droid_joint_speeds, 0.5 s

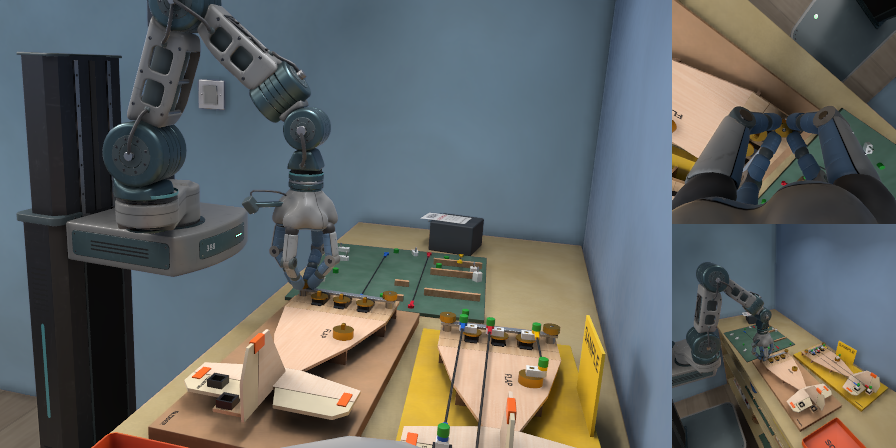R joints 66 -77 9 131 0 40 -75, 413 -101 883, 0 0 -100, 8 100 0, 17, tips 0 -18 157, 18 0 156, 0 19 157, -18 0 156. Torso joints 576. Base. Camera 848 -1126 1254, -34 91 -24, 93 35 4

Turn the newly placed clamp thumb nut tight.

[-0.04, 0.07, -0.01, 0.03, -0.02, -0.02, 2.03, 0.98, 0.000, 0.000, 0.000, 0.000, 0.000, 0.000, 0.000, 0.000, 0.000, 0.000, 0.000, 0.000, 0.000, 0.000, 0.000, 0.000]
